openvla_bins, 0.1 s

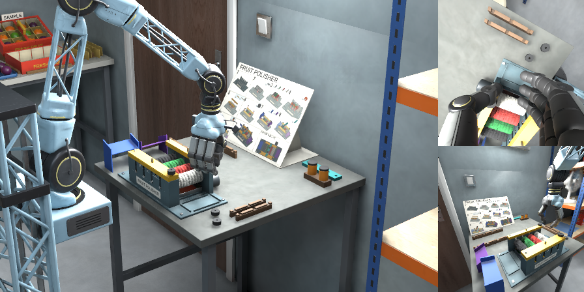R -26 56 2283, 0 92 40, -52 34 -78, 33, tips 0 -29 176, 30 26 178, 0 27 178, -30 26 178. Base. Camera 1104, 0 -92 -40

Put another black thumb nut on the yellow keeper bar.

130 144 116 128 122 126 56 128 128 128 128 128 128 128 128 128 128 128 128 128 128 128
